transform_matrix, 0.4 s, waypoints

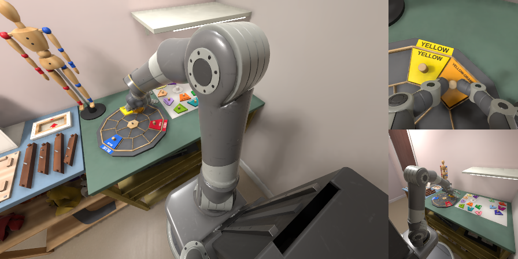R 651 101 52, 59 13 -80, 21 -98 -1, 11, tips 0 -19 176, 30 110 168, 0 15 179, -30 111 168. Base. Camera 4 118 557, 52 -32 -79, -52 -85 0
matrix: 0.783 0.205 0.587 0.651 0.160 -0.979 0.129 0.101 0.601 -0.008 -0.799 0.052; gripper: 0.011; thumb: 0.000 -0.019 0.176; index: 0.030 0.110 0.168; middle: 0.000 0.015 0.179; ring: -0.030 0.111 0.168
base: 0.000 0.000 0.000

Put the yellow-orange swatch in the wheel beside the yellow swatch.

matrix: 0.784 0.204 0.586 0.651 0.159 -0.979 0.129 0.101 0.600 -0.008 -0.800 0.048; gripper: 0.000; thumb: 0.000 -0.015 0.174; index: 0.030 0.109 0.168; middle: 0.000 0.010 0.177; ring: -0.030 0.115 0.165
